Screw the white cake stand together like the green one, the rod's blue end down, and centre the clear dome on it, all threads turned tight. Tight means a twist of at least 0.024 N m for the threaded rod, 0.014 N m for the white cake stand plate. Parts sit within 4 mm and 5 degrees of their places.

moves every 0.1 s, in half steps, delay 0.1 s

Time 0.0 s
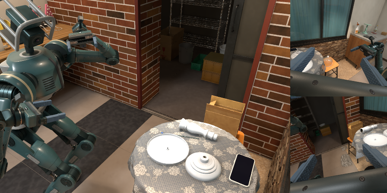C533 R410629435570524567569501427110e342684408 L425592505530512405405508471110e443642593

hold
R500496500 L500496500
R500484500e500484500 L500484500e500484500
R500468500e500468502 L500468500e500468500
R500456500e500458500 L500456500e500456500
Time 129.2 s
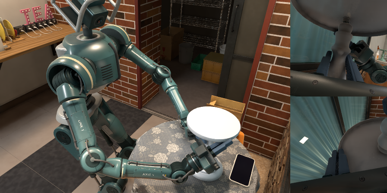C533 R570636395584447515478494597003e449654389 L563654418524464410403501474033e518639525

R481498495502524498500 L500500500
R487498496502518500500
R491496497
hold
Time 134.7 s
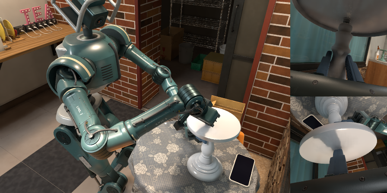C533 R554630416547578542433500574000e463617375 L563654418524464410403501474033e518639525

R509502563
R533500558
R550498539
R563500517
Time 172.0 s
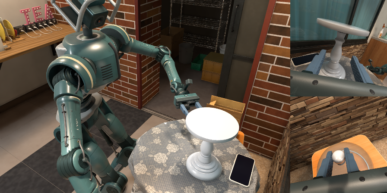C533 R508737327561556444432500426027e440641376 L554650454526504404403500474060e522631577

R486440500
R472420504
R461410508
R455408511
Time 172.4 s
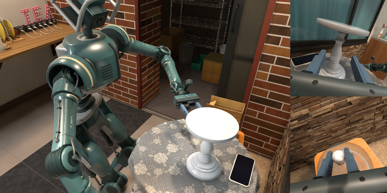C533 R504723328561556444432500427027e430626367 L554650454526504404403500474060e522631577

R453404511
R457402512500498498500
R464400516500496498500
R468400517
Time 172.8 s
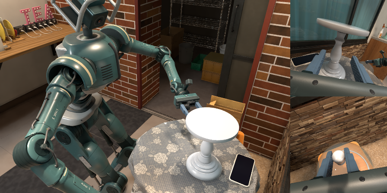C533 R494702331561556445433500426027e413610364 L554650454526504404403500474060e522631577

R474398518
R481396519500496500500
R487394520
R493394523498496498500e441450525
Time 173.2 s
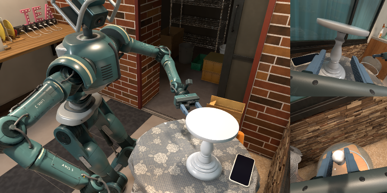C533 R488680335562557446434500424027e398596368 L554650454526504404403500474060e522631577

R500394526498496498500e449456526
R506398525500494498500e459460526
R514402526500494500500
R520404527500494500500
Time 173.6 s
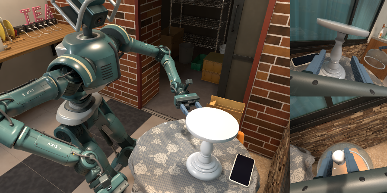C533 R488658341564557448437500422027e389586373 L554650454526504404403500474060e522631577

R527402530500494498500
R533406533500494498500
R540408535500494500500e502486502
R545410534498494500500e511496494
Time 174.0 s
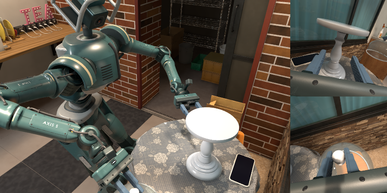C533 R495637348566557451440500420027e388580375 L554650454526504404403500474060e522631577

R552412535498492498500e520504487
R554420536500492498500e531520479
R558420538500492498500
R563424541500490498500
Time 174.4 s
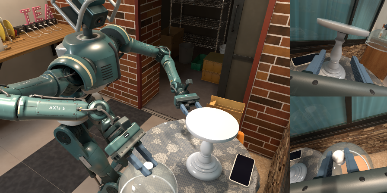C533 R506619356569557455445500417027e395584371 L554650454526504404403500474060e522631577

R564430539498490498500
R562436537498492498500e611620461
R564438539500492498500e638614477
R571436544500490498500e653580497
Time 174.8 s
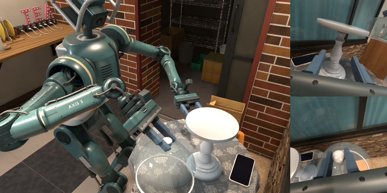C533 R519605364571557460451500413027e419606363 L554650454526504404404500474060e522631577

R578436551500488498500 Le504496499
R577442553500486498500
R575448555500486498500
R577454557500486498500
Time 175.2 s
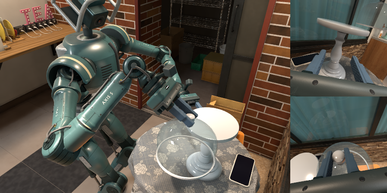C533 R535592375575557467459500409027e449611367 L554650454526504404404500474060e522630577

R578460561500484498500
R576464563500482498500
R573472568500480498500
R570482574500478500500
